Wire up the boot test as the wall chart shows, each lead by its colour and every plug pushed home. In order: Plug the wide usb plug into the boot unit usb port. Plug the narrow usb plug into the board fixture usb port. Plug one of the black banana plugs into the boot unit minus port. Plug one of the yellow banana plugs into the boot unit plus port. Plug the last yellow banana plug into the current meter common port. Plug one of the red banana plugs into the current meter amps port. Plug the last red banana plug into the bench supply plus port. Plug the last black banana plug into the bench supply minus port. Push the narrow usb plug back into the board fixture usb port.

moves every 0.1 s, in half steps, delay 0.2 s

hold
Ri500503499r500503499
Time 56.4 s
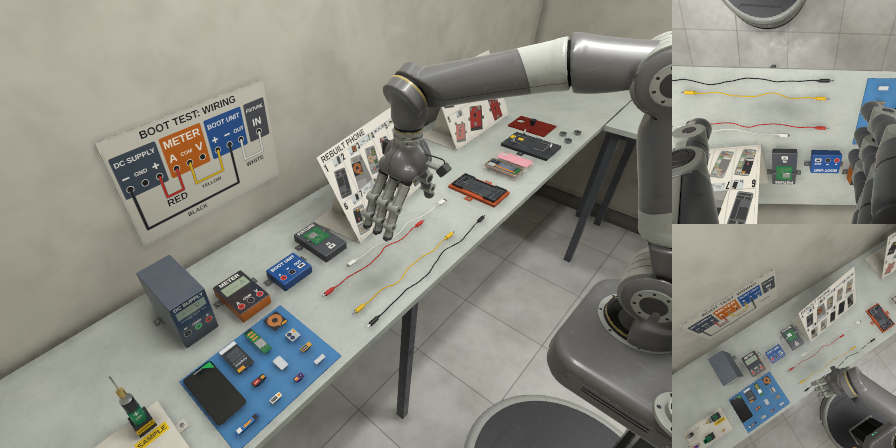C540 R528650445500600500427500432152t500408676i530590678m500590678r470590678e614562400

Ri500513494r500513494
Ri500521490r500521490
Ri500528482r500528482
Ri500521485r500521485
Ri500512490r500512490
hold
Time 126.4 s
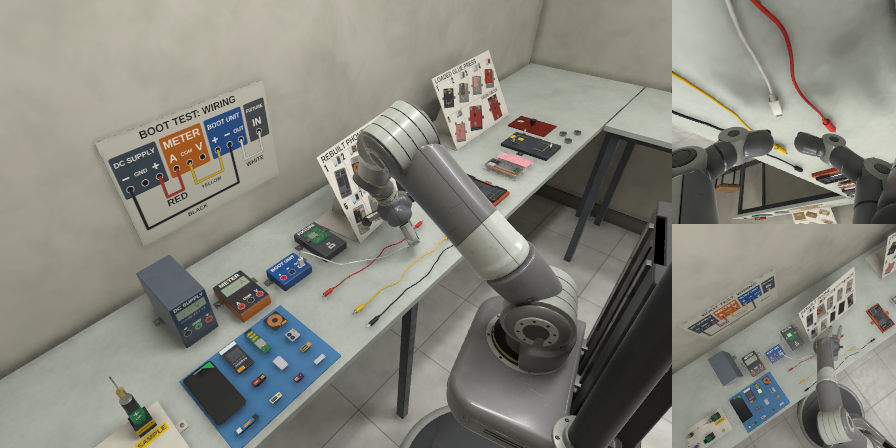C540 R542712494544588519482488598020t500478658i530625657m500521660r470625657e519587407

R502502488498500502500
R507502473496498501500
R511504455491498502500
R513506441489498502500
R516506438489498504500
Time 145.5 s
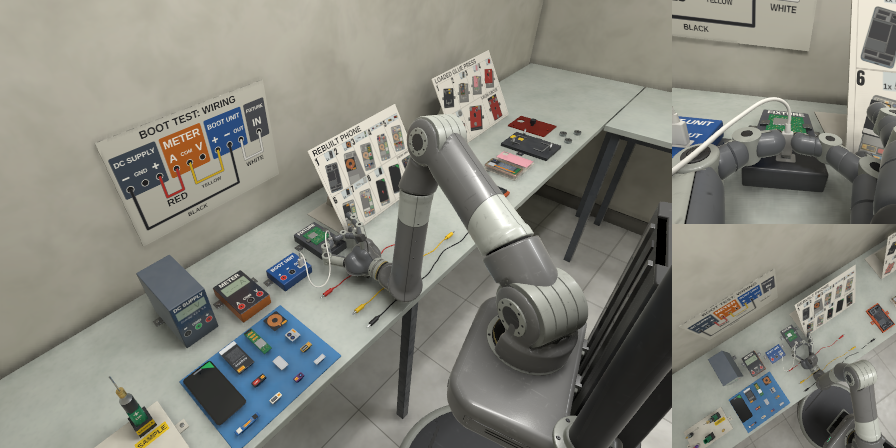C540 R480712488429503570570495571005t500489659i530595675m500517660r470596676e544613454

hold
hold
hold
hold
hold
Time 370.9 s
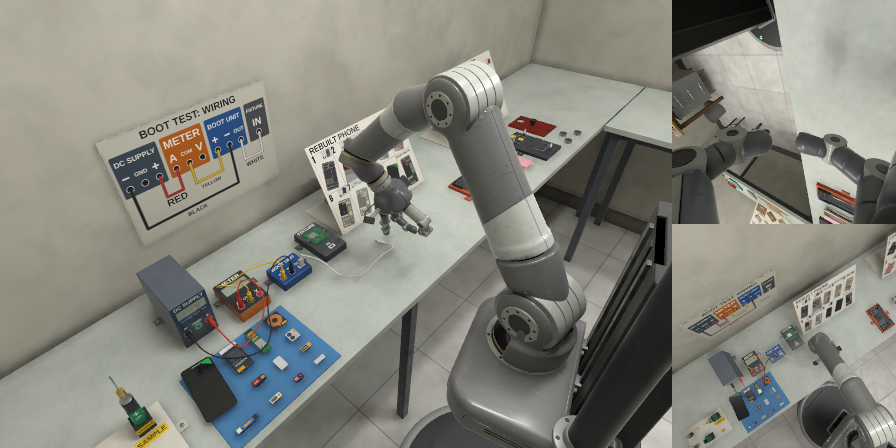C540 R543692470557581483456547576022t500476658i530625657m500522660r470624657e545574416

R500492500496480509500
R498494498493474513500
R498494500491472517500
R498496502491472517500
R497498504491472517500
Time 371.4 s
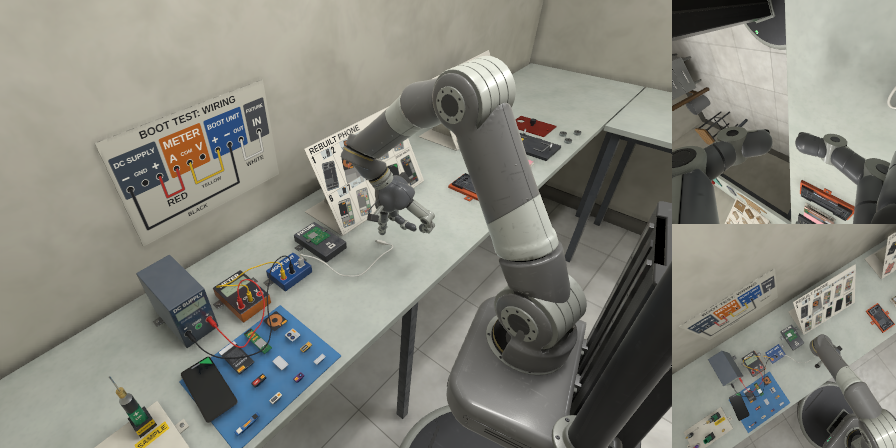C540 R542689470552585489439546565022t500476658i530625657m500522660r470624657e550570412

R495498505490472518500
R497500507490472518500
R495500507490472518500
R495502507490472518500
R494504509490472518500
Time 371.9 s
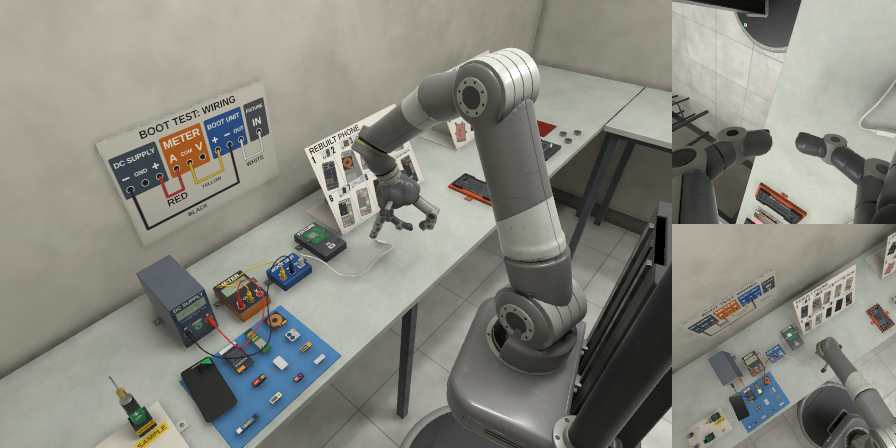C540 R541689472540592493417539541022t500476658i530625657m500522660r470624657e557567409

R491504513490472518500
R489506514490472518500
R489506516491472517500
R489508516491472517500
R486510518491470517500
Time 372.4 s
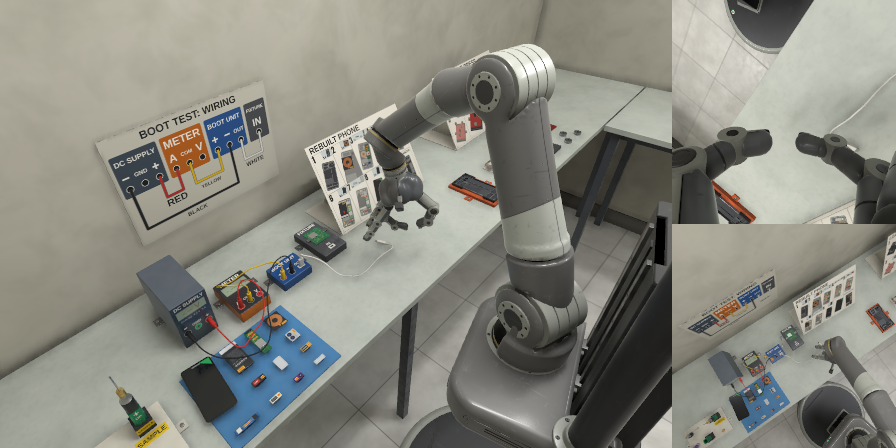C540 R538691475525597493404526512022t500476658i530625657m500522660r470624657e561566410

R486512522491470515500
R485512526491470515500
R483514525491470515500
R480516529491470515500
R478518530491470513500
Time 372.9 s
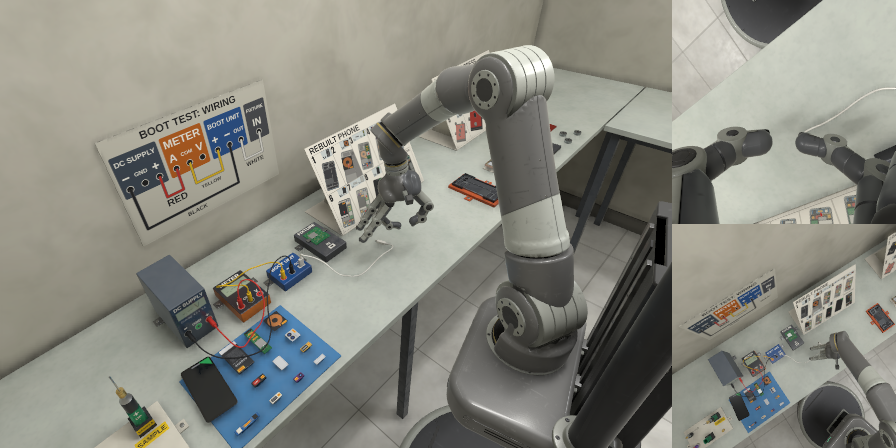C540 R534694481513599490402511481022t500476658i530625657m500522660r470624657e562569417

R475520536492468511500
R474524540492468509500
R472528541492470509500
R477530534495476507500
R483528523499486506500
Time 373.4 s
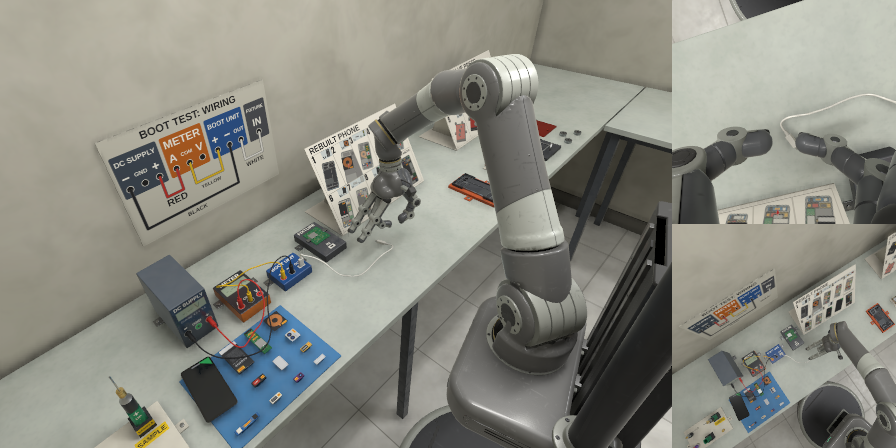C540 R527699490507598484413499452022t500476658i530625657m500522660r470624657e561578431

R492520511502494502500
R497512504
R500506500
hold
hold
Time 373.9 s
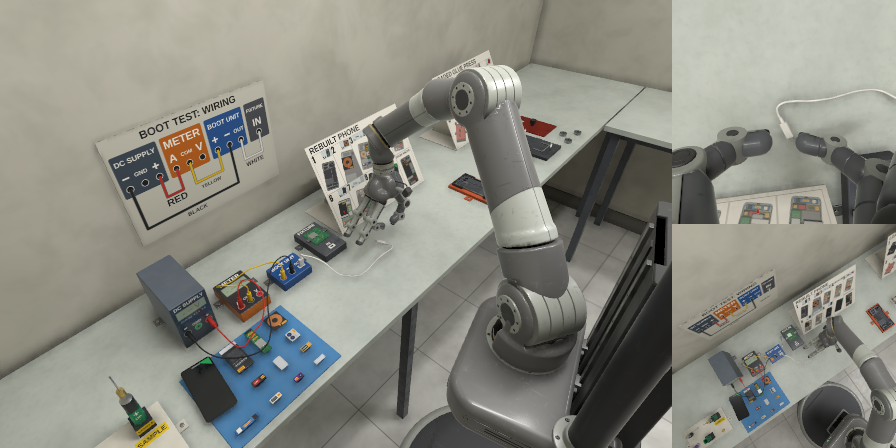C540 R523705495506598483418495443022t500476658i530625657m500522660r470624657e560582435

hold
R498504500502492502500t500505500m500495500e511500504
R498508502503482505500
R498510502505476507500m500495500
R496512499506472509500t500504500m500495500
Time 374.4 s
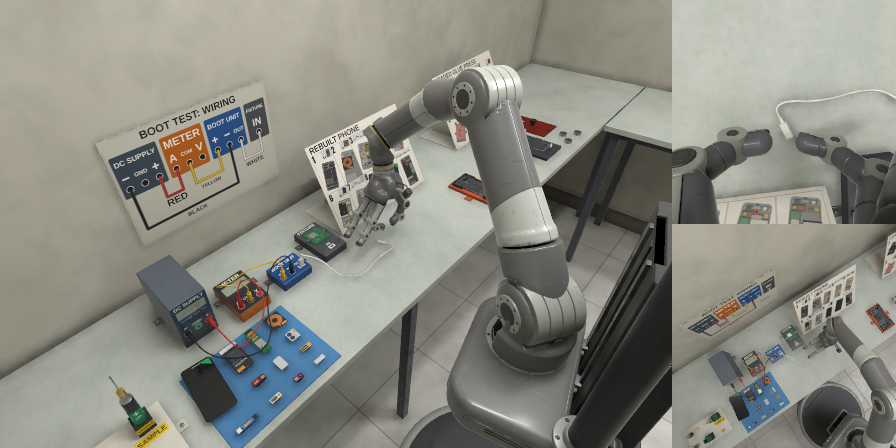C540 R523706495506599484420495440019t500478658i530625657m500520660r470624657e562582436

R496512499506472509500t500503500m500495500
R498512502506472509500t500503500
R496512501506470509500t500500499m500499499
R498512502506472509500t500503498i500498502m500494497r500497502
R498510500505476507500t500502499i500499500m500499500r500501500
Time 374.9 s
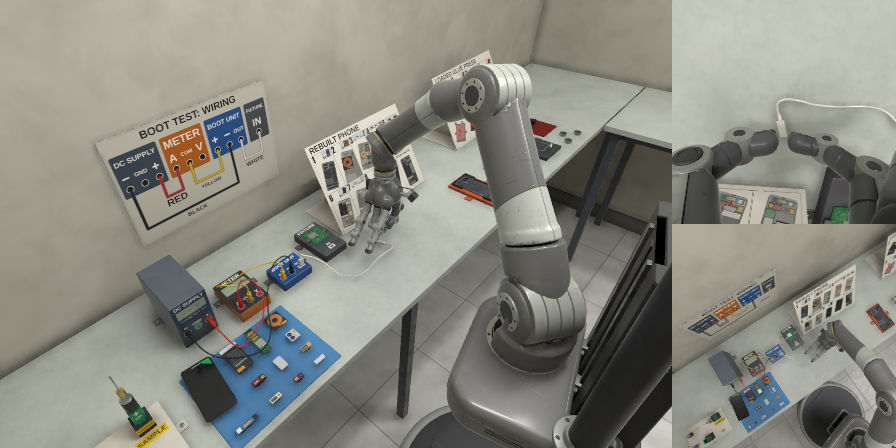C540 R522710495501600490440493420007t500483658i530625657m500513660r470624657e565581436

R498508500505482505500t500503498i500499501m500495498r500499501
R498504500503490505500t500506497i500496503m500491496r500495504
Rt500501501i500504496m500502501r500501499
R502500500500500500500i500503497
Rr500504497
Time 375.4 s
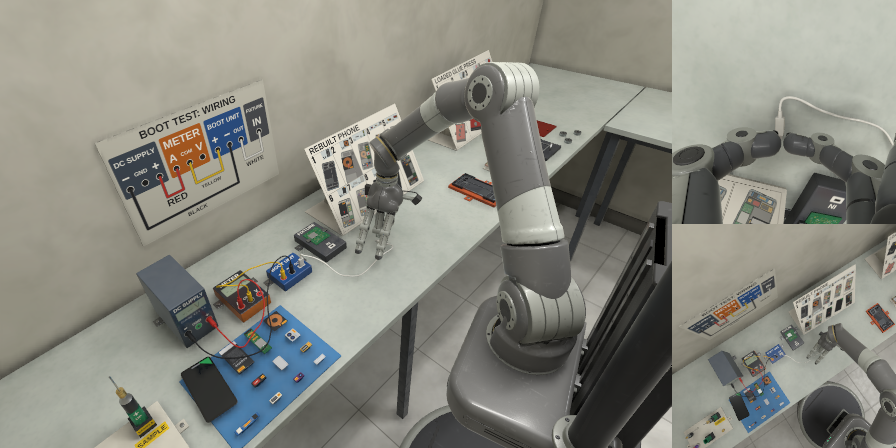C540 R522712495497600494455494411000t500486656i530621661m500507657r470621660e568581436

R500502500498500500500t500496501m500506502
R500510502491500504500t500494500m500507501
R500520502484500507500t500494500
R501528504477500512500
R501528504473500515500
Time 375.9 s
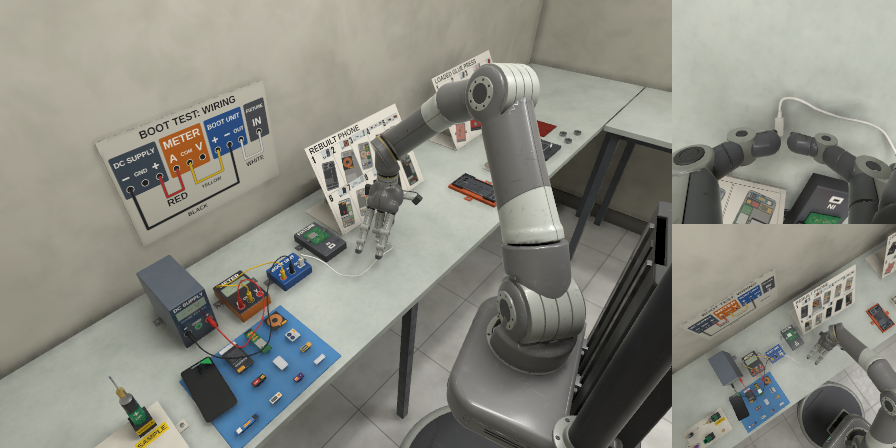C540 R522713495495599490456489411010t500482658i530624657m500516660r470625657e569584440

R502528502480500510500
R500526500491500504500
R498520498
R500514500
R500512500
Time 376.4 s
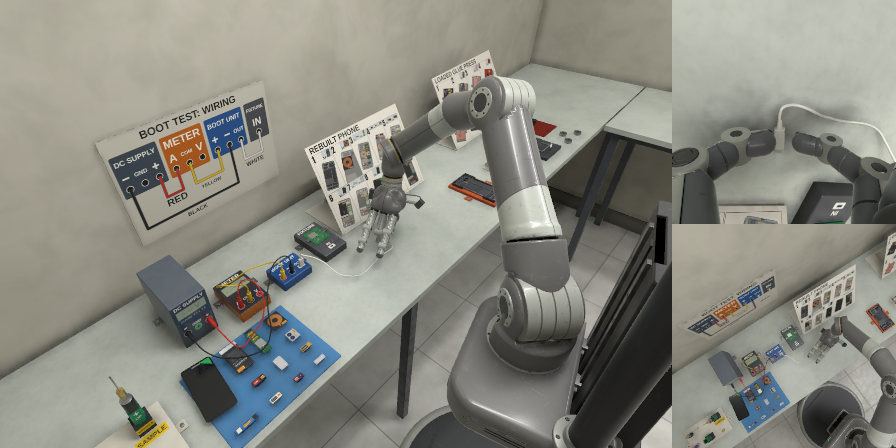C540 R521721496487596474457471414015t500480658i530624657m500518660r470625657e573594449

R500512500
hold
hold
R500506498504500499500
R500506498509500496500t500498501
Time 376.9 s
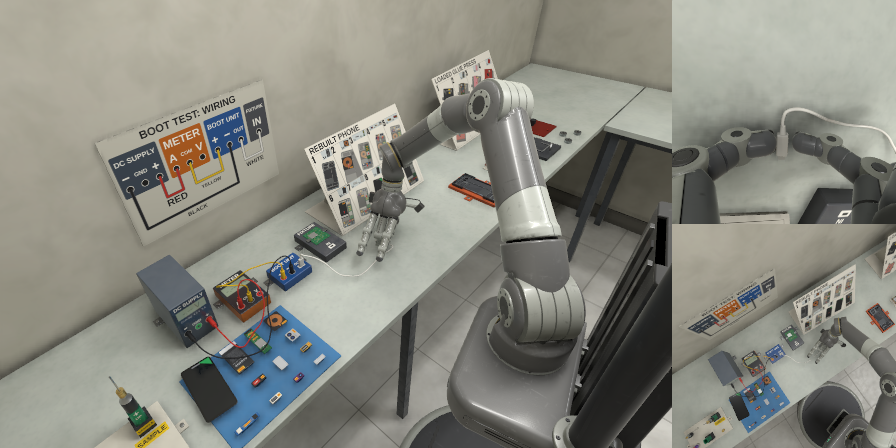C540 R522723496487596474457471414014t500480657i530624657m500518660r470625657e573594449

R501506496509500494500
R500506498509500496500
R500504498t500497502
hold
hold
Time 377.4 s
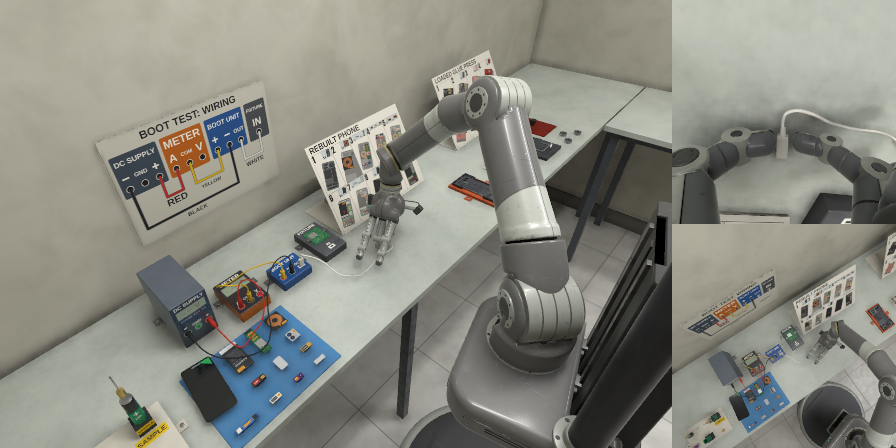C540 R521724496491598482456480412015t500480657i530624657m500518660r470625657e570591446

Rt500500501m500498499
Rt500502500i500496504m500496498r500497502
Rt500502499i500493506r500494505
Rt500502499i500493506m500497498r500493506
Ri500493505m500498499r500492506
Rt500502500i500493505r500492506
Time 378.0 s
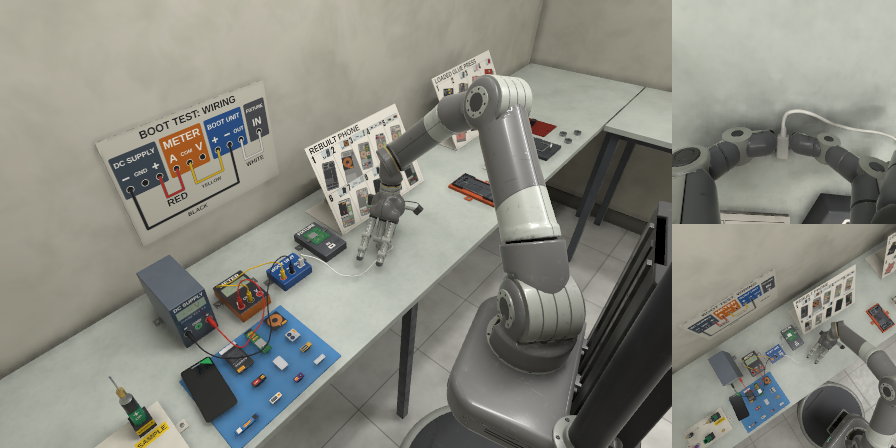C540 R522724496491598482456480412010t500481657i530619662m500515659r470620661e570591446

Ri500493505r500493505
Ri500492505m500499500r500492505
hold
Rt500501500i500495503m500498500r500495503
Ri500497502r500497502
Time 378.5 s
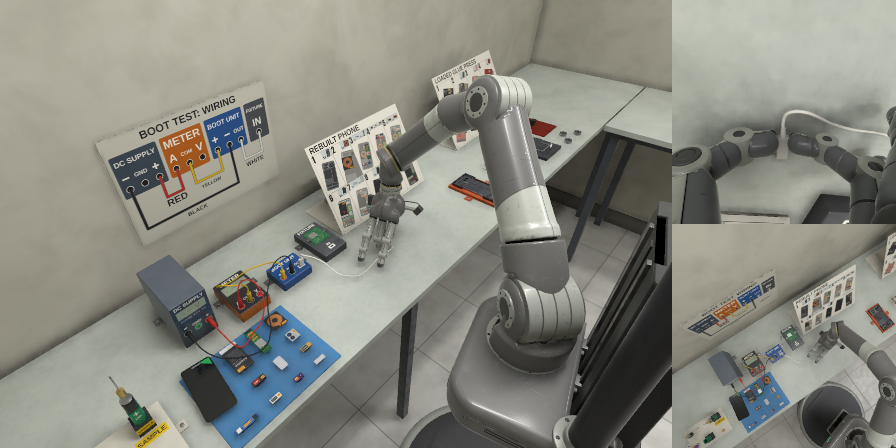C540 R522724496491598482456480412008t500483657i530608669m500514658r470608669e570591446

R500502500t500502500
hold
hold
R500504500505500497500m500498500
R500506500509500496500m500497499
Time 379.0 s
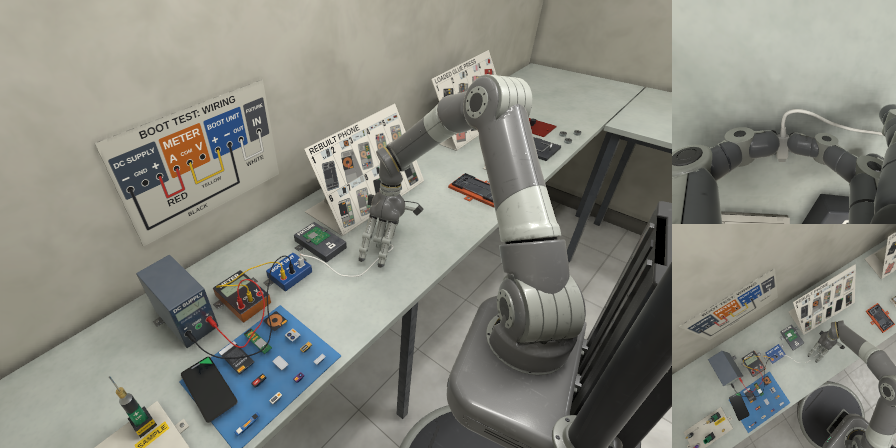C540 R522724495491598482456480412006t500484657i530605671m500513659r470606671e570591447

R498506498509498496500
R500508498509500496500
R500508500507500497500
Rm500498500
hold
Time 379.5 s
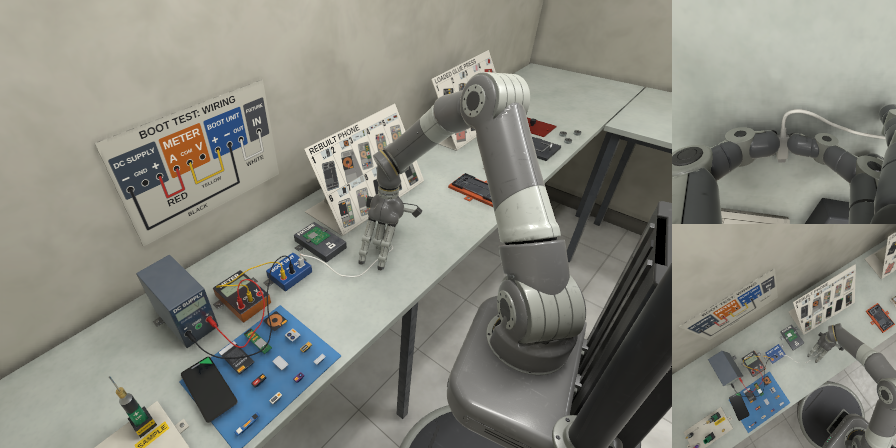C540 R522724495494599490456489411006t500484657i530605671m500513658r470605671e567588444

hold
Rm500499500
Rt500500501
R500506500500500498500t500499500m500500501
R500506498503500496500m500500501
R500506498505500497500
hold
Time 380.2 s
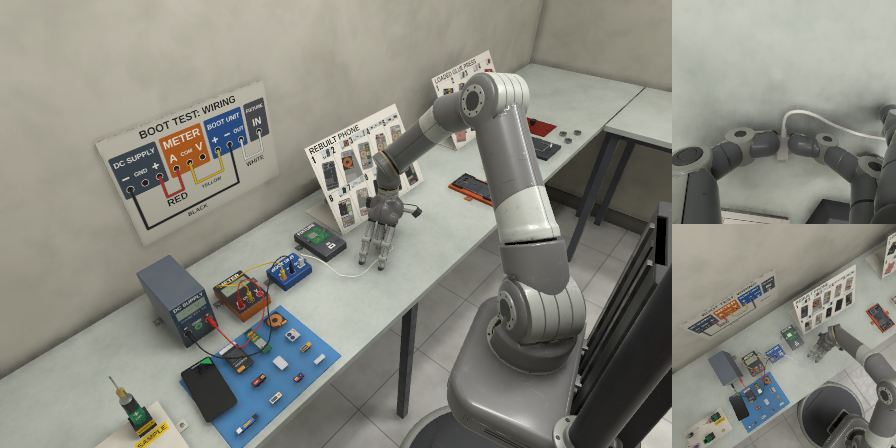C540 R522724495495599491456489411007t500484656i530605671m500514657r470605671e566588443

R500506500
hold
Rt500500501m500499500
Rt500502501i500517488m500498500r500516488
Ri500514490r500514490
R500502500i500511492r500511492
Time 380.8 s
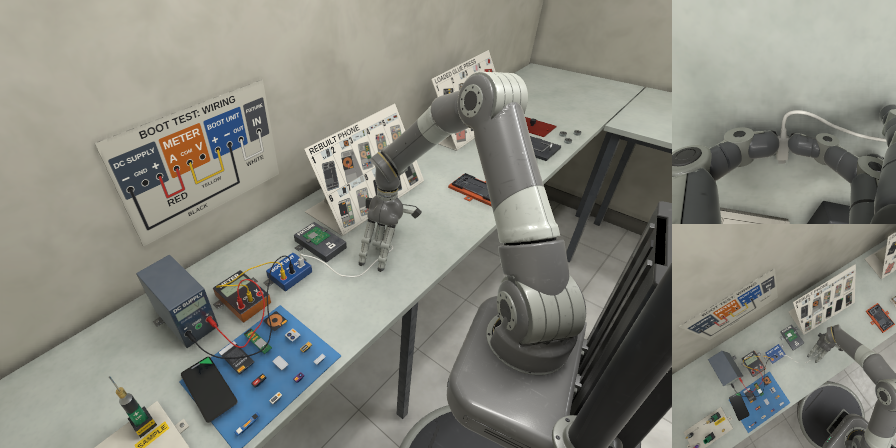C540 R522725495496600492456491411008t500483656i530606671m500514658r470606671e566588443

R500496498t500501500i500501499m500497500r500502499
R500490498
R500484500t500502499
R498478502t500503499i500499501m500497499r500498501
R498472502i500498502m500496499r500498501
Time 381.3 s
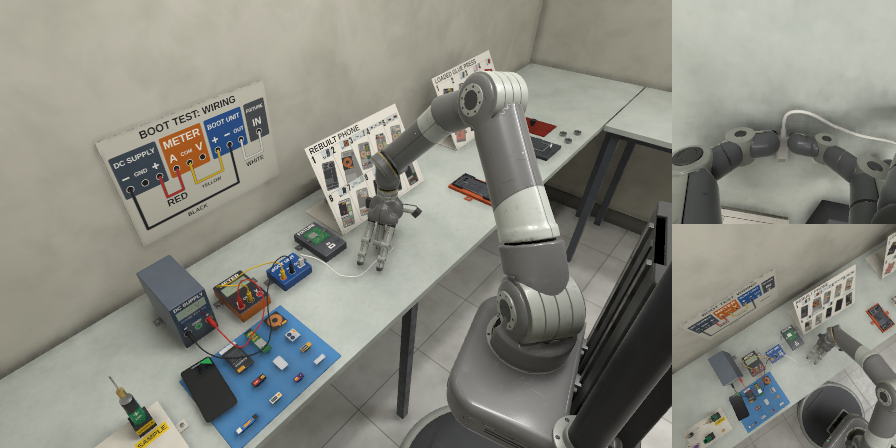C540 R522723495496600492456491411006t500484657i530618662m500513659r470619662e566586442

R500468500t500504499i500497502m500495498r500498502
R500466500t500504498m500494497r500498502
R500474500t500505498m500493497r500497502
R500488500t500506497i500498501m500492496r500499500
Ri500498502m500491495r500499501
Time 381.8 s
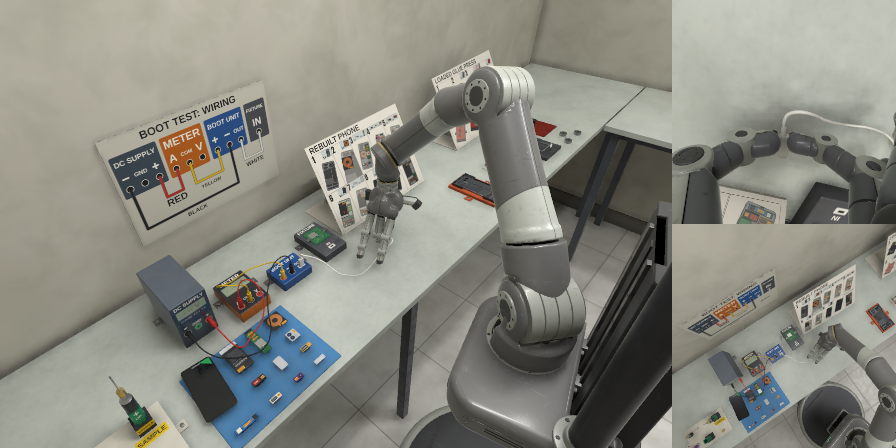C540 R521715495496600493456492411005t500484657i530615665m500513659r470616664e567583438

Rt500507497i500497502m500490495r500498501
Rt500507496m500489494r500496502
R500496500t500508496i500497502m500488494r500498501
R500488500t500508495m500487493r500498501
R500478500496504499500
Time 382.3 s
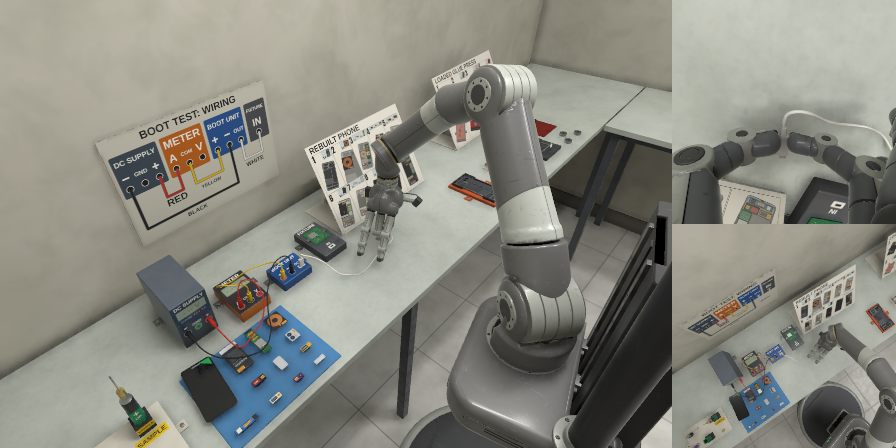C540 R522714495496600492456491411005t500485658i530612667m500513659r470611667e567582438

R498474500492512498500t500510494i500498501m500486492r500497502
R496476501486518497500
R496480501478522496500i500497502m500484491r500497502
R496484501474526495500
R494488501473526495500t500511493i500497502m500483490r500497502
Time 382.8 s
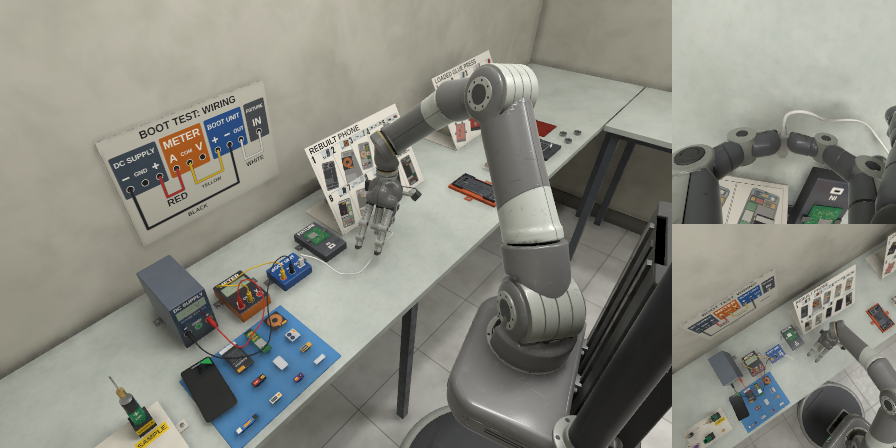C540 R521708495497599485447485417005t500485658i530609668m500513660r470609668e567584439

R494488499473526493500
R494490499473526493500t500512492i500497501m500482489r500497502
R494490501473524495500
R496490501473524495500t500513492i500498501m500480488r500498501
R494492499473526495500i500498501m500480487r500498501
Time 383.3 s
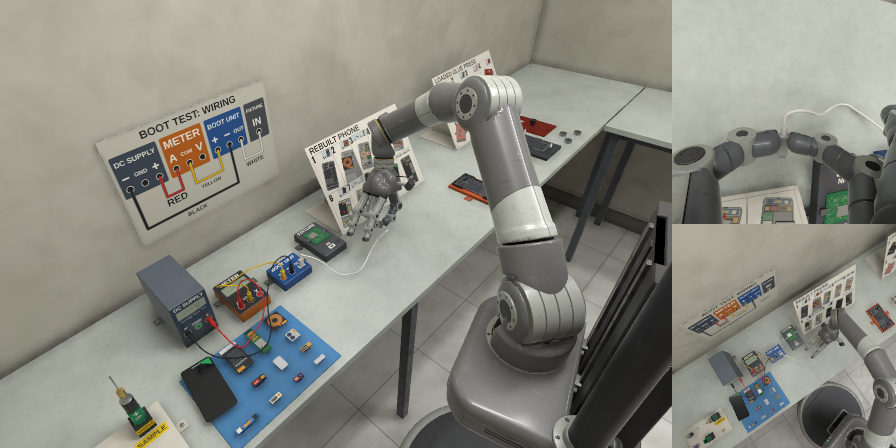C540 R519704494495592461427470439005t500485658i530605671m500513660r470606671e564593447

R494492499474526495500t500514491i500498502m500479487r500497501
R494492499474526497500
R494492499474528497500t500515490i500498502m500478486r500498501
R494492499474528497500
R494492499474526497500t500516489i500498501m500477485r500498502
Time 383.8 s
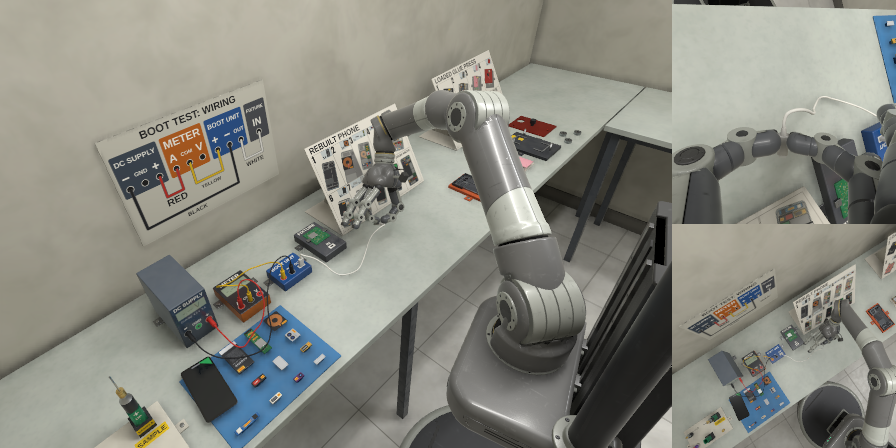C540 R517701494486580441413462468005t500485658i530603672m500513660r470602672e564603455

R494494499474526499500
R492494498476528499500t500517489m500476484r500497502
R492494498476530499500t500517488i500498501m500475483r500497501
R493494497476530499500
R493494497475528501500t500518487i500497501m500474482r500497501
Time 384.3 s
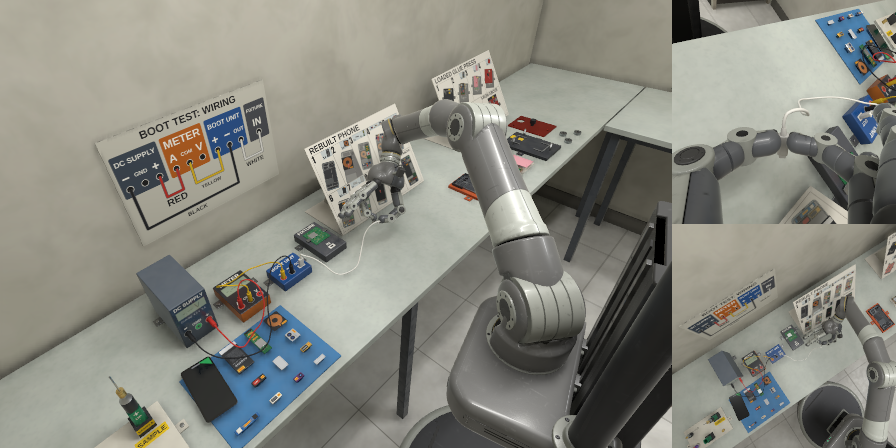C540 R515699494471565430408460502005t500485659i530601674m500513660r470600674e567611460

R493494497477528502500
R493494497479530502500i500497501m500473482r500498501
R493494497479532502500i500497501r500498501
R493494497479532502500
R491494496479532502500
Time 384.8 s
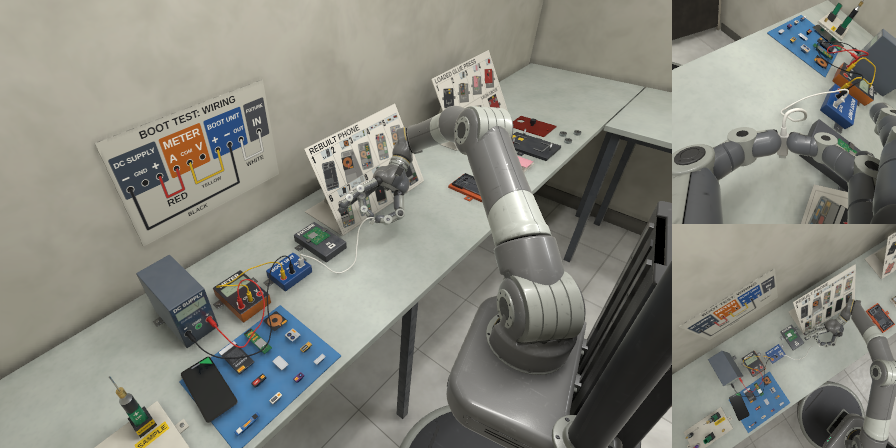C540 R512697493450548428414464536005t500485659i530597675m500513660r470596675e573613461

R489496496481532502500
R491496496483532505500
R489496496483532505500
R489496494483534503500e503474486
R489498494485534503500
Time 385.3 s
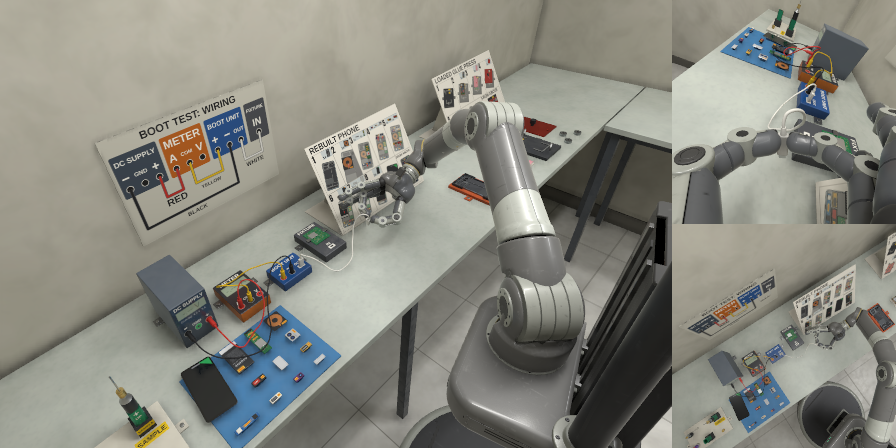C540 R509695492428534439431472567004t500485659i530595676m500513660r470595676e577609459

R487496493487534504500
R487498495487534506500
R487498495487534506500
R485498493487534504500
R483498493489536504500
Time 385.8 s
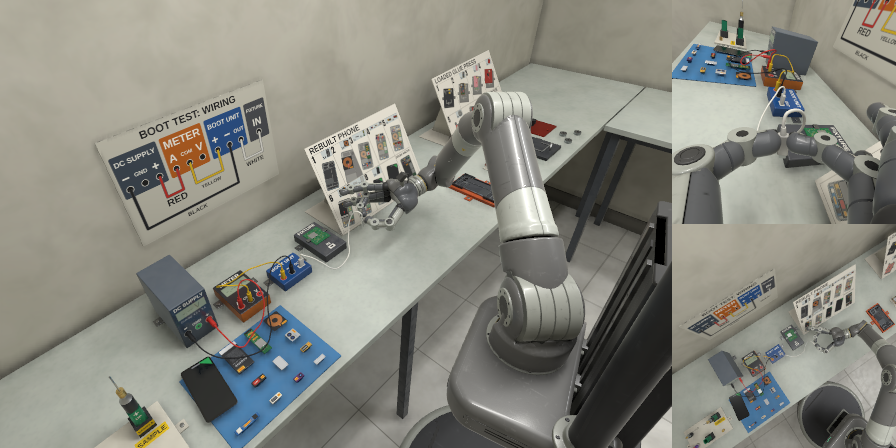C540 R505694491410523462458481589004t500485659i530595676m500513660r470595676e578602455

R481500492489536504500
R483500495489536504500
R481500494491536504500
R479502492493536503500
R477502493493536503500
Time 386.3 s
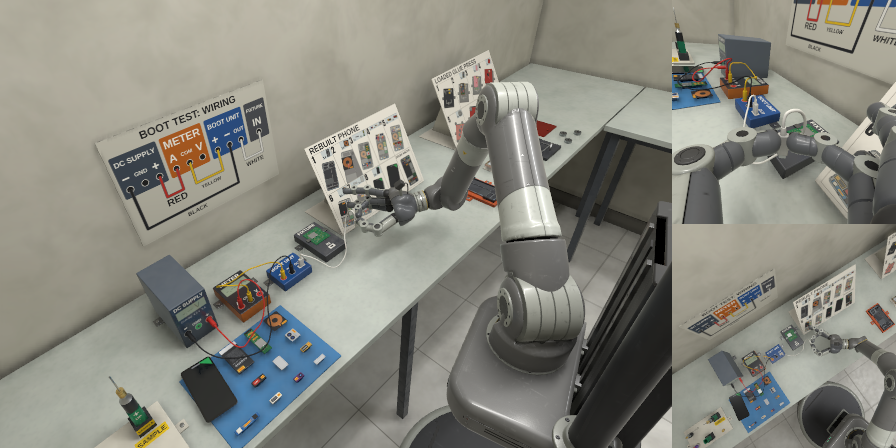C540 R500694490402516493491491599004t500485659i530595676m500513660r470595676e577595450

R476502495493536503500
R474504495495536503500
R473506493496536501500
R473506495496538501500
R470508496498538502500
